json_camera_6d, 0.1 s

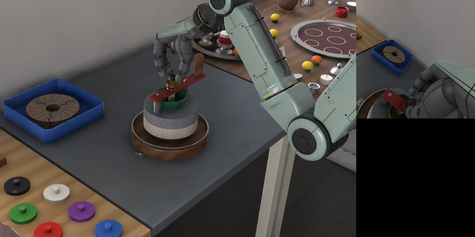R -12 -112 1379, -6 83 56, -76 -40 52, 21, tips 19 36 149, 31 76 150, 8 76 150, -13 49 75. Base. Camera 854, 4 -84 -55
{"arm": {"position": [-0.012, -0.112, 1.379], "rotation": [-0.652, 0.389, -0.651, -0.755, -0.404, 0.516], "gripper": 0.021, "thumb": [0.019, 0.036, 0.149], "index": [0.031, 0.076, 0.150], "middle": [0.008, 0.076, 0.150], "ring": [-0.013, 0.049, 0.075]}, "base": [0.000, 0.000, 0.000]}

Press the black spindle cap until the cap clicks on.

{"arm": {"position": [-0.012, -0.113, 1.378], "rotation": [-0.652, 0.389, -0.651, -0.755, -0.404, 0.516], "gripper": 0.021, "thumb": [0.019, 0.035, 0.149], "index": [0.031, 0.077, 0.150], "middle": [0.008, 0.077, 0.150], "ring": [-0.013, 0.049, 0.079]}, "base": [0.000, 0.000, 0.000]}
